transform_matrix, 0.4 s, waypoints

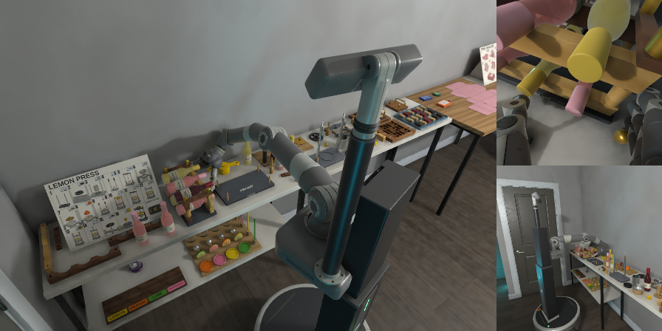R 772 36 842, -1 81 -59, 99 9 9, 152, tips 0 -92 176, 30 90 178, 0 90 178, -30 91 178. Base. Camera -285 716 1906, 56 -55 -62, -71 -70 -1
matrix: -0.127 0.992 -0.014 0.772 0.579 0.085 0.811 0.036 0.805 0.094 -0.585 0.842; gripper: 0.152; thumb: 0.000 -0.092 0.176; index: 0.030 0.090 0.178; middle: 0.000 0.090 0.178; ring: -0.030 0.091 0.178
base: 0.000 0.000 0.000

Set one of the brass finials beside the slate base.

matrix: -0.090 0.996 -0.020 0.770 0.615 0.072 0.785 0.032 0.783 0.059 -0.619 0.845; ring: -0.030 0.090 0.178
